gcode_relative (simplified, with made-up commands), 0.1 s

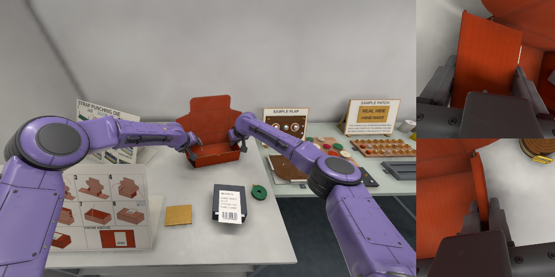R 730 -155 51, 39 10 -92, 24 -97 -1, 13. L 680 53 80, 52 -26 -82, 20 -89 41, 72. Base. Head -2 42. Camera 133 -2 629, 74 -3 -67, -3 -100 0

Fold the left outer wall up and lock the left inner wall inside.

T1 G91 G1 X0.0 Y0.0 Z0.0 A0.0 B0.0 C0.0 S7.3
T2 G91 G1 X0.0 Y0.0 Z0.0 A0.0 B0.0 C0.0 S58.0
